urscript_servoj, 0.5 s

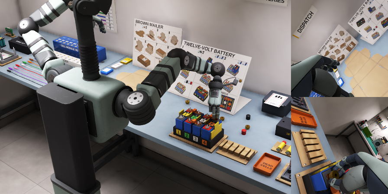R joints 110 -6 -3 58 68 -83 94, 495 -290 126, 0 0 -100, -92 -40 0, 14, tips 13 26 104, 20 53 105, 5 52 105, -9 36 47. L joints 170 60 50 103 84 -19 -53, 434 361 400, 0 0 -100, -100 0 0, 81, tips 13 10 103, 18 -89 104, 3 -89 105, -11 -90 102. Torso joints 740. Base. Camera -821 -1018 1087, 66 57 -50, 63 -78 -6
servoj([1.9187, -0.1115, -0.0569, 1.0044, 1.1944, -1.4447, 1.6346]) # right
rq_move(212) # right
set_thumb([0.013, 0.026, 0.104]) # right
set_index([0.020, 0.053, 0.105]) # right
set_middle([0.005, 0.052, 0.105]) # right
set_ring([-0.009, 0.036, 0.047]) # right
servoj([2.9678, 1.0449, 0.8781, 1.8007, 1.4735, -0.3359, -0.9252]) # left
rq_move(0) # left
set_thumb([0.013, 0.010, 0.103]) # left
set_index([0.018, -0.089, 0.104]) # left
set_middle([0.003, -0.089, 0.105]) # left
set_ring([-0.011, -0.090, 0.102]) # left
set_torso([0.740])
set_base([0.000, 0.000, 0.0000])

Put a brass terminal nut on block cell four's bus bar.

servoj([1.8586, 0.1832, 0.1386, 0.7919, 1.2127, -1.7299, 2.4556]) # right
rq_move(255) # right
set_thumb([0.015, 0.042, 0.099]) # right
set_index([0.019, 0.045, 0.102]) # right
set_middle([0.005, 0.045, 0.102]) # right
servoj([2.9676, 1.0479, 0.8769, 1.8013, 1.4734, -0.3347, -0.9269]) # left
set_base([0.000, 0.000, 0.0003])
